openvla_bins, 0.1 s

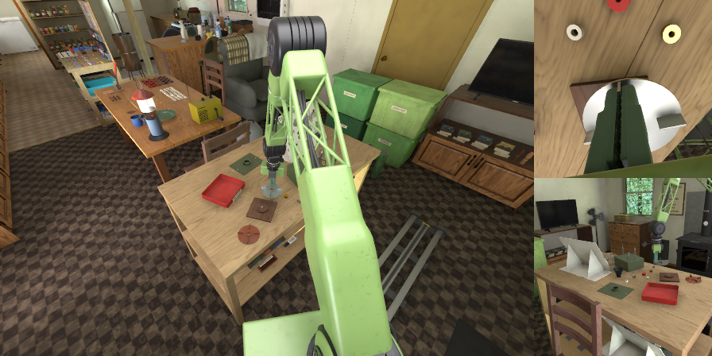R 29 37 1119, -1 73 69, 99 11 -11, 2. Base. Head -8 43. Camera 892, 0 -73 -68

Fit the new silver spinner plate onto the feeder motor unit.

139 112 129 128 121 119 0 128 128 128 128 128
